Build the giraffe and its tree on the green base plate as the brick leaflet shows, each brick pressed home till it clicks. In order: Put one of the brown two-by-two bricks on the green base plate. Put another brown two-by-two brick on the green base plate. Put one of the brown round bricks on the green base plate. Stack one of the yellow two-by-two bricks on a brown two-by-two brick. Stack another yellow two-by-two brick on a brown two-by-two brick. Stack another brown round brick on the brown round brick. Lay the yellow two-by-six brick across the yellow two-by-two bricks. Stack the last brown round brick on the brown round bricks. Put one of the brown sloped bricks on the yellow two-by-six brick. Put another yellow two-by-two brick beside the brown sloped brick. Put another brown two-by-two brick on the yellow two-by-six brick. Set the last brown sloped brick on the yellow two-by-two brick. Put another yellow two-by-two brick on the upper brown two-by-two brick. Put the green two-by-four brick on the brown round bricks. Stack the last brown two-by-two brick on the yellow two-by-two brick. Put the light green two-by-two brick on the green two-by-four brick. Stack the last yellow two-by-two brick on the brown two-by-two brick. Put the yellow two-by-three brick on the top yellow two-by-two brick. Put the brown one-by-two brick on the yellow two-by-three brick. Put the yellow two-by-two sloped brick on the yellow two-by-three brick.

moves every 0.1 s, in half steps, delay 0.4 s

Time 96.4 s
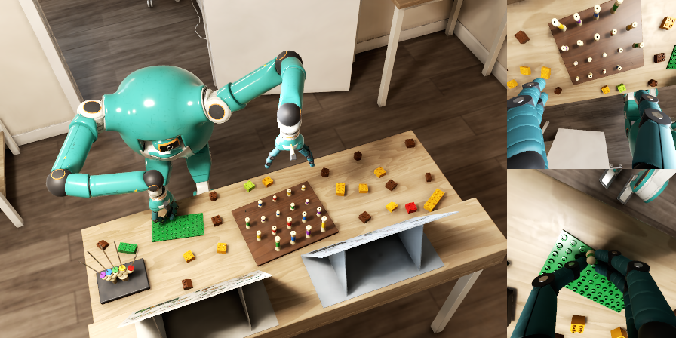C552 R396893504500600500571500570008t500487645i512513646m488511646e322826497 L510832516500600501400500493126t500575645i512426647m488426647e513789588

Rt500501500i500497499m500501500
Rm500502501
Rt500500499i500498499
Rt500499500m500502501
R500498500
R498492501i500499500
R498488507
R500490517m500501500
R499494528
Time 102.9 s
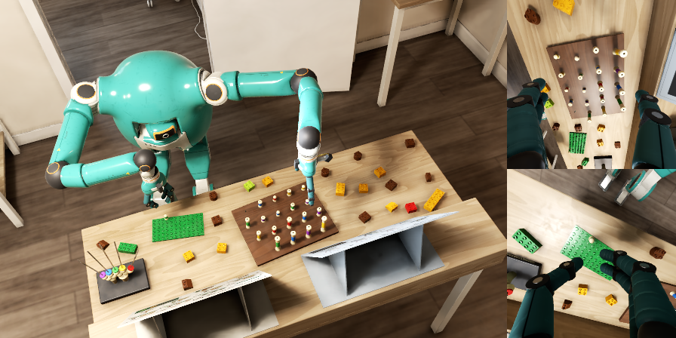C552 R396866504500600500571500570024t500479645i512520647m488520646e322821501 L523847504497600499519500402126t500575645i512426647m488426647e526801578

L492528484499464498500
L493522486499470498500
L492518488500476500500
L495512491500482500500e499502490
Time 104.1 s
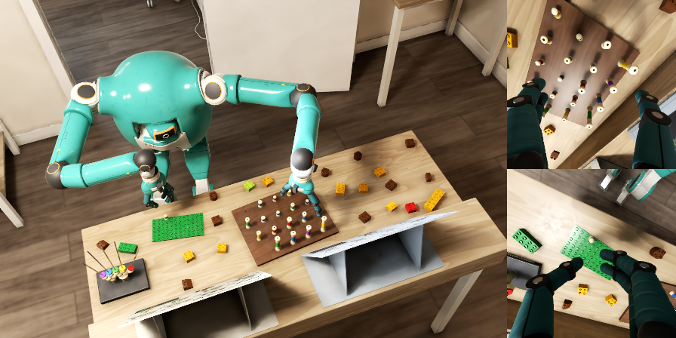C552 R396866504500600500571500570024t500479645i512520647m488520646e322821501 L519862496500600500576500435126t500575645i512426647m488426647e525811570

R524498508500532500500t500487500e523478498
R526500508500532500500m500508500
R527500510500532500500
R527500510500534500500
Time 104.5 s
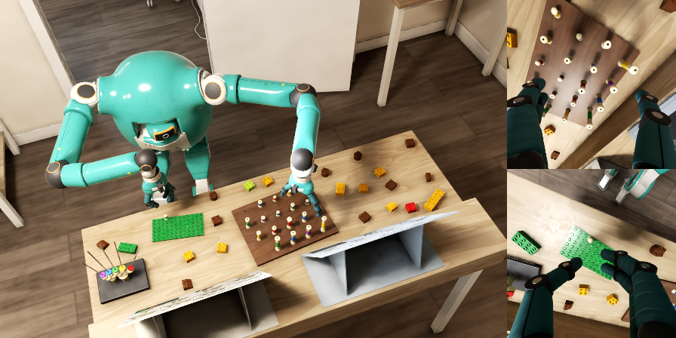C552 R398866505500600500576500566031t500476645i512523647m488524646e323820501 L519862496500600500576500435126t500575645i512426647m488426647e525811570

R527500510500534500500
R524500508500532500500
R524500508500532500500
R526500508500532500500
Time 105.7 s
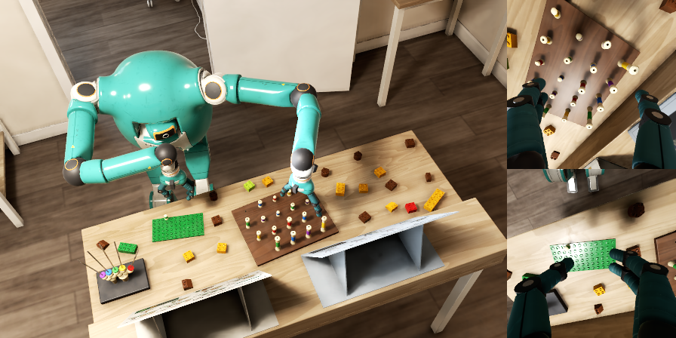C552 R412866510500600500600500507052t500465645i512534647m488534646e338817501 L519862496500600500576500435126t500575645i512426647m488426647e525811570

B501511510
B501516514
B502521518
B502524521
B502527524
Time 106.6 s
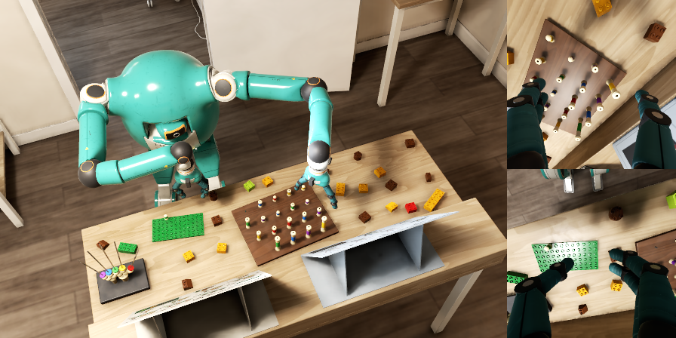C552 R427866511500600500599500513052t500465645i512534647m488534646e354817499 L535862504500600500580500440126t500575645i512426647m488426647e536811578

B502538534
B502538534
B503537534
B503537533
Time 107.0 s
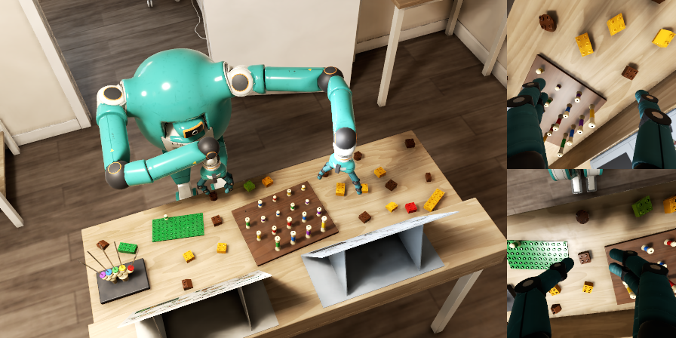C552 R449866515500600500598500522052t500465645i512534647m488534646e377817496 L557862517500600500585500447126t500575645i512426647m488426647e552811591

B503536532
B502534530
B502531528
B502528526
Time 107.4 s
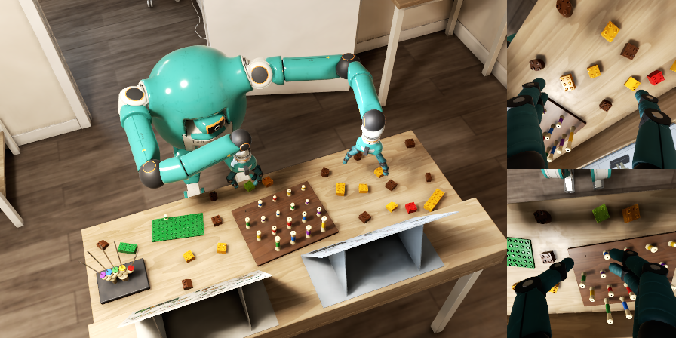C552 R471866522499600500595500530052t500465645i512534647m488534646e405817496 L579862533500600500589500455126t500575645i512426647m488426647e569811609

B502525523
B502521519
B502517515
B502513512
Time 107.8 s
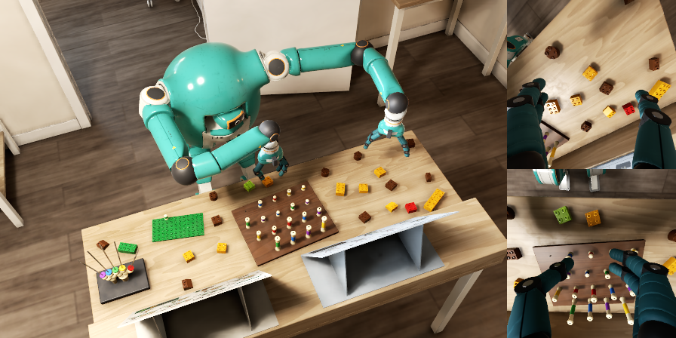C552 R497866531499600500592501540052t500465645i512534647m488534646e429817499 L603862554499600500593500464126t500575645i512426647m488426647e583811626

B501509508
hold
B501503502
B503506506
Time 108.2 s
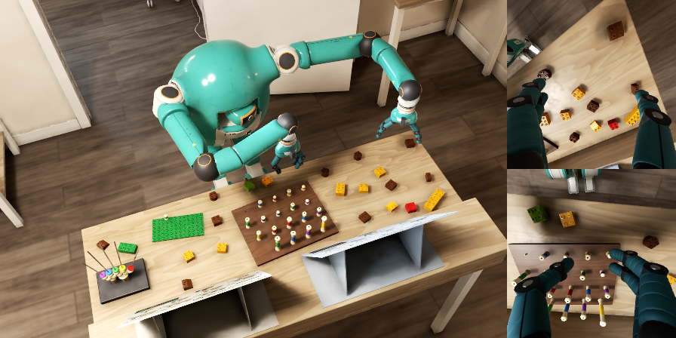C552 R510866537499600500589501545052t500465645i512534647m488534646e445817501 L614862566499600499595500469126t500575645i512426647m488426647e591811638

B506511511
B509516516
B511521520
B513525525
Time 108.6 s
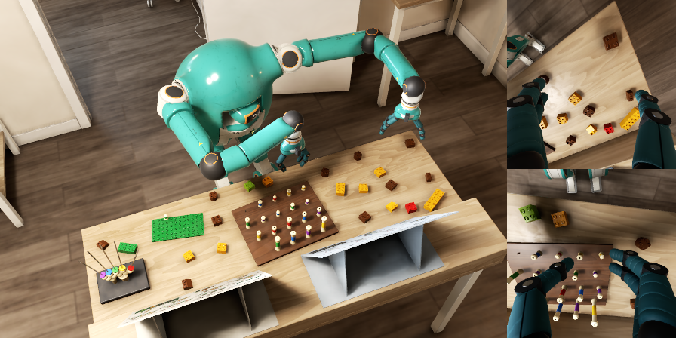C552 R514866540500600500588500547052t500465645i512534647m488534646e450817502 L618862570500600500596500471126t500575645i512426647m488426647e593811641

B515529529
B517532532
B518534534
B519536536
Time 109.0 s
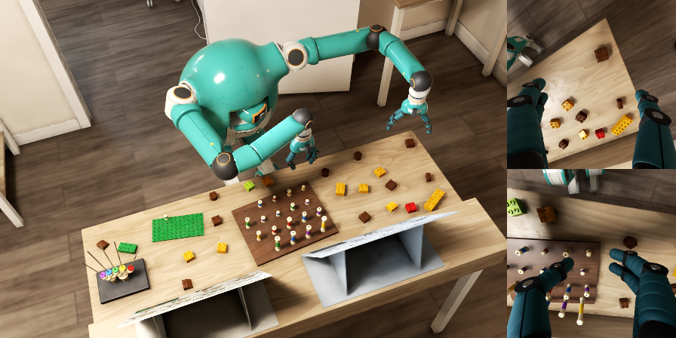C552 R523866542500600500587500550052t500465645i512534647m488534646e462817502 L625862576500600500597500475126t500575645i512426647m488426647e599811647

B520537537
B520538537
B520538537
B519537537
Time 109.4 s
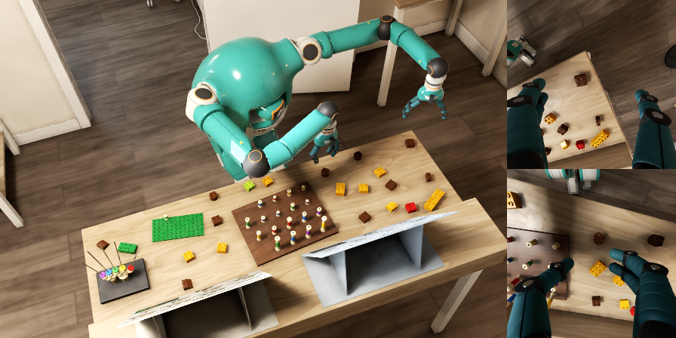C552 R547866550500600500581500558052t500465645i512534647m488534646e488817504 L645862594500600500599500485126t500575645i512426647m488426647e611811661

B518536536
B517534534
B516531531
L500500500502500499500 B515527527
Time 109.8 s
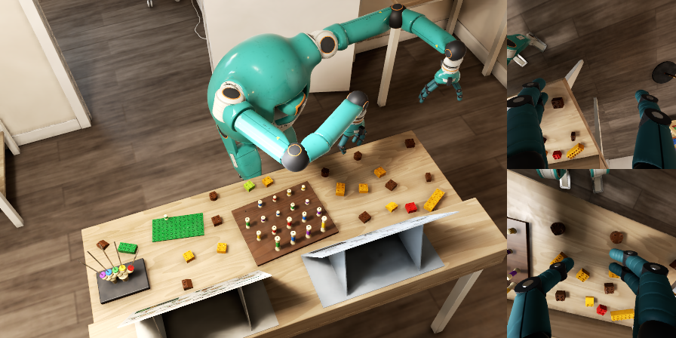C552 R572866561499600500574500567052t500465645i512534647m488534646e519817509 L665862617500600500600500496126t500575645i512426647m488426647e624811679

B513523523
B510519519
L497498499 B508514515
B505510510
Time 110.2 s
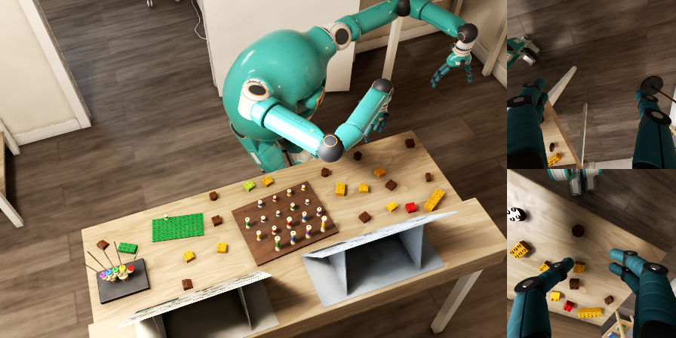C552 R594866575499600500567501574052t500465645i512534647m488534646e546817517 L681862639500600499600500506126t500575645i512426647m488426647e633811697

hold
hold
hold
hold
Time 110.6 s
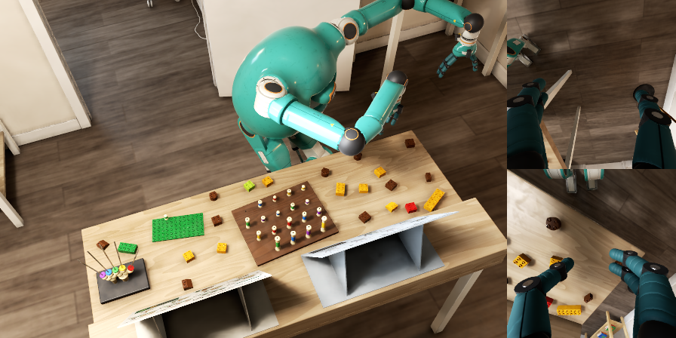C552 R606866583499600500562501578052t500465645i512534647m488534646e562817523 L689862653500600500599500512126t500575645i512426647m488426647e638811707

hold
R509504501500516500500
R513506500500532500500
R515506501500538500500
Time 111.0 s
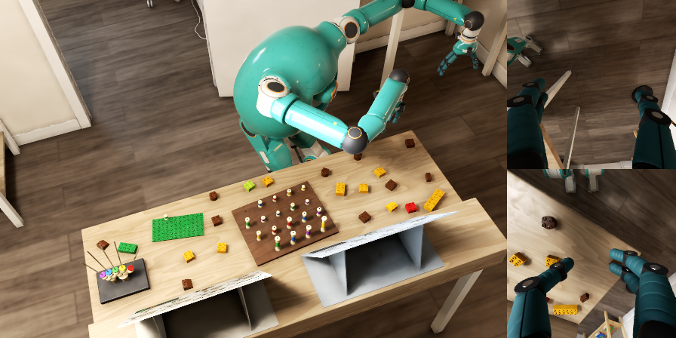C552 R607866584500600500562500579052t500465645i512534647m488534646e564817524 L689862655500600500599500513126t500575645i512426647m488426647e639811709

R515506501500538500500
R515508501500538500500
R515508501500538500500
R517506500500540500500
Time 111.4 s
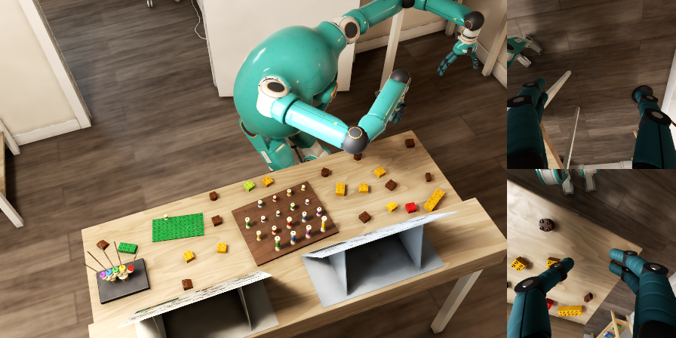C552 R609867585499600500570500571052t500465645i512534647m488534646e564818525 L690862655500600500599500513126t500575645i512426647m488426647e639811709

R517506500500540500500
R515508501500538500500
R515508501499538498500
R515508501499538498500
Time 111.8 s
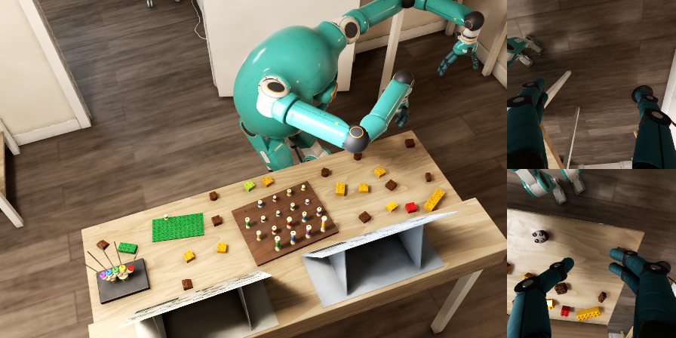C552 R612868585499600500587500548052t500465645i512534647m488534646e565819526 L690862655500600500599500513126t500575645i512426647m488426647e639811709

R515508501500538500500
R515508501500538500500
R515508501500538500500
R515508501500538500500e508496512
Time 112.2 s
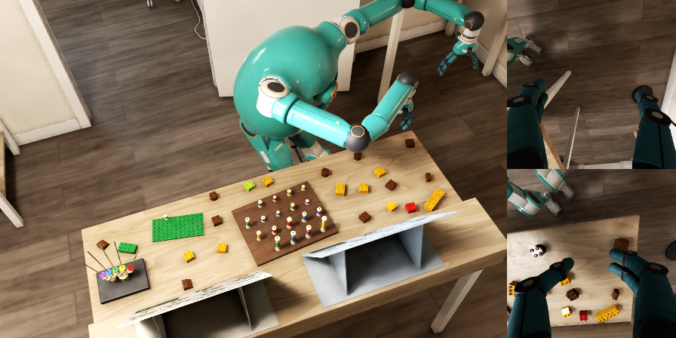C552 R616870585500600500598500521052t500465645i512534647m488534646e566820528 L690862655500600500599500513126t500575645i512426647m488426647e639811709

R515508501500538500500
R517506500498538501500
R515508501500538500500
R515508501500538500500
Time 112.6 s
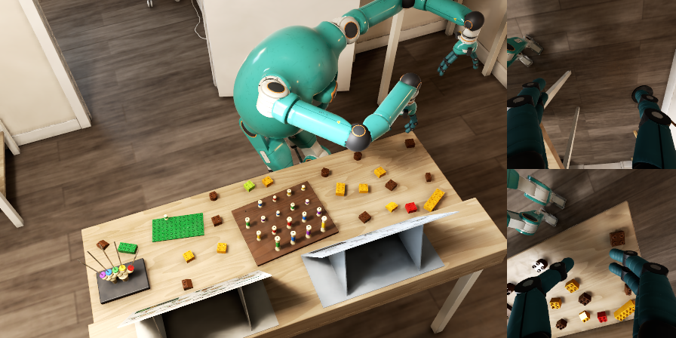C552 R619872585500600501600500492052t500465645i512534647m488534646e567821530 L690862655500600500599500513126t500575645i512426647m488426647e639811709

R515508501500538500500
R515508501499538498500
R515508501499538498500
R515510501500538500500
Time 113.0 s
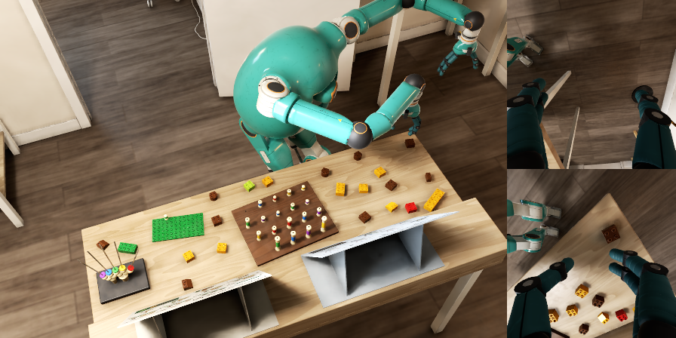C552 R622873585499600500595501468052t500465645i512534647m488534646e569821533 L690862655500600500599500513126t500575645i512426647m488426647e639811709

R515510501500538500500
R513510502500538500500
R513510502500538500500
R515510499498538501500
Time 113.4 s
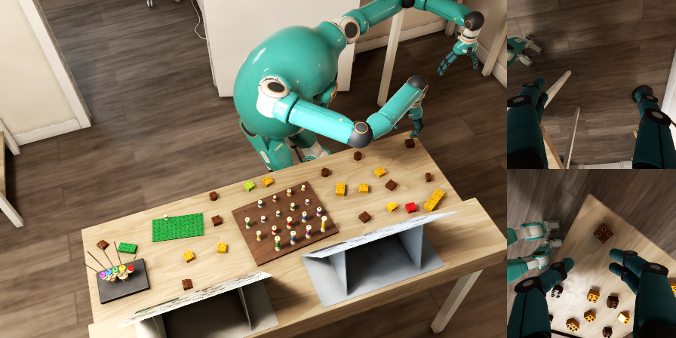C552 R626875585500600500580500439052t500465645i512534647m488534646e570823535 L690862655500600500599500513126t500575645i512426647m488426647e639811709

R515510499498538501500
R513510502500538500500e504500511
R513512502500538500500e503500509
R513512500500538500500
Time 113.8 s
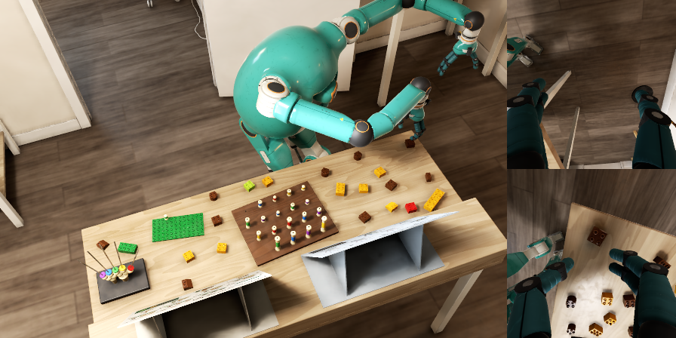C552 R628877586500600501562500421052t500465645i512534647m488534646e571824537 L690862655500600500599500513126t500575645i512426647m488426647e639811709

R511514500500536500500
R511516500499526498500
R511520500499514498500
R506514500
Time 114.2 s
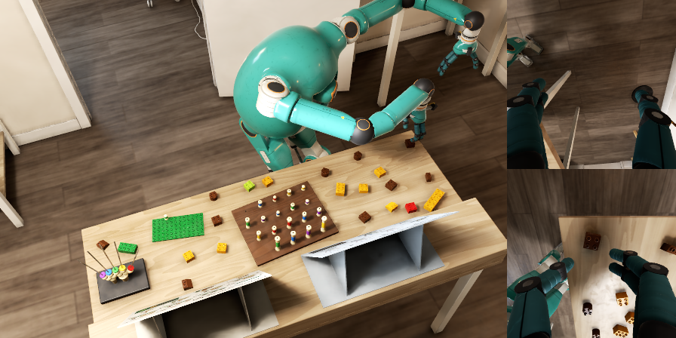C552 R632879586500600500534500406052t500465645i512534647m488534646e572824540 L690862655500600500599500513126t500575645i512426647m488426647e639811709

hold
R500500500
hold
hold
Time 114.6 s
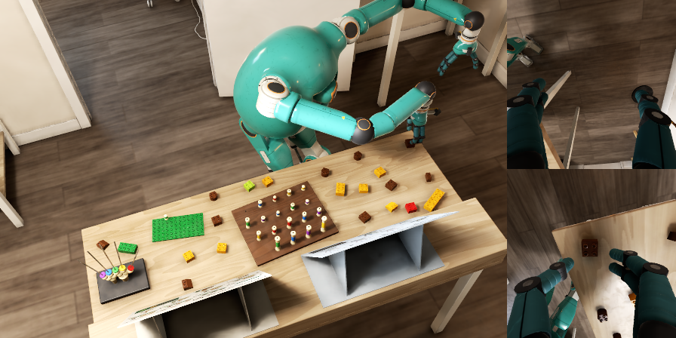C552 R634883586500600500514500401052t500465645i512534647m488534646e573827542 L690862655500600500599500513126t500575645i512426647m488426647e639811709

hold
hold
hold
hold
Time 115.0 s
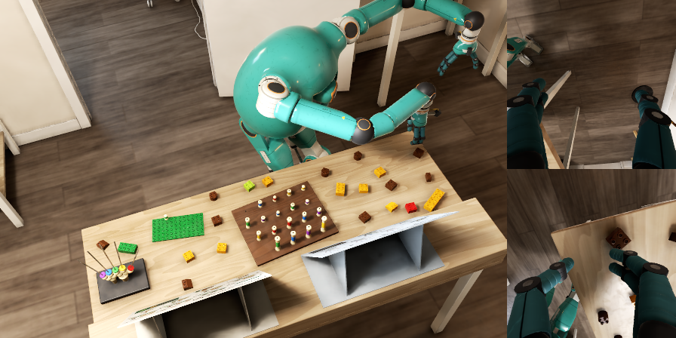C552 R635884586500600500514500401052t500465645i512534647m488534646e573827542 L690862655500600500599500513126t500575645i512426647m488426647e639811709

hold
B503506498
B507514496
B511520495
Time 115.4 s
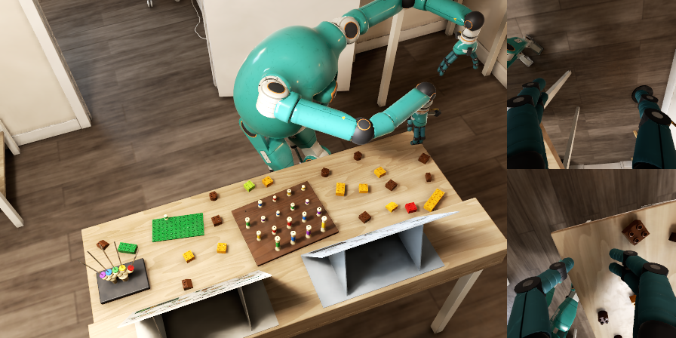C552 R635884586500600500514500401052t500465645i512534647m488534646e573827542 L690862655500600500599500513126t500575645i512426647m488426647e639811709

B512521495
B509516496
B504508498
R496498499500500500500
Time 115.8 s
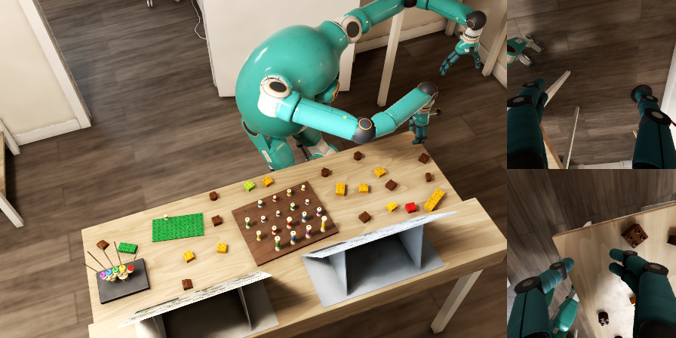C552 R638883586501600500513500401052t500465645i512534647m488534646e575827543 L693862655500600500599500512126t500575645i512426647m488426647e642811709

hold
hold
hold
hold
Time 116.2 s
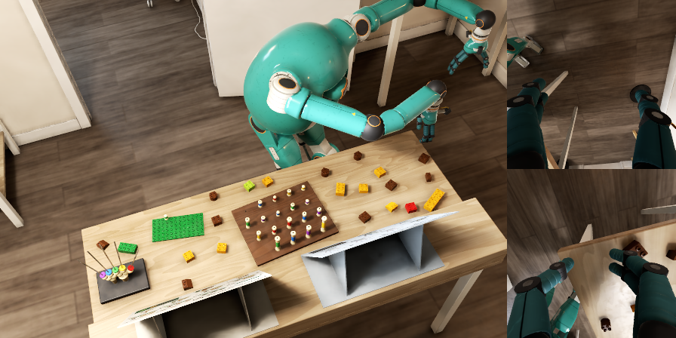C552 R644884588500600500512500401052t500465645i512534647m488534646e581827546 L700862656500600500599500511126t500575645i512426647m488426647e650811711

hold
hold
R502496487500486500500
R503494471500470500500
